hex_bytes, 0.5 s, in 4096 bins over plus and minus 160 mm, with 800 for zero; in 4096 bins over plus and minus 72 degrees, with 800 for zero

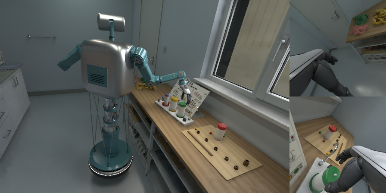R 394 558 1146, 1 100 0, 30 0 -96, 71, tips 15 4 124, 24 90 126, 7 90 126. L -582 460 1697, 0 100 0, -38 0 -93, 96, tips 15 12 123, 21 -106 124, 4 -106 125. Base. Camera 741, 4 43 90, 100 -8 0

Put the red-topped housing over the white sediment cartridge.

92F86C6978047FB5EA41A800800800800800800800800800800800800800800800000800800800800800800800800800800800800
